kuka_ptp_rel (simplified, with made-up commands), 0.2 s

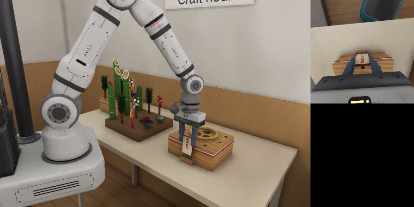R joints 11 25 121 0 35 -36, 489 -83 104, -1 0 -100, -43 90 1, 43. Torso joints 433. Base. Camera 69 -748 507, 37 87 -31, 92 -39 1

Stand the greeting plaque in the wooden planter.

PTP_REL {A1 -0.04, A2 1.34, A3 0.03, A4 -0.01, A5 -1.37, A6 0.05}
GRIP(33.0)
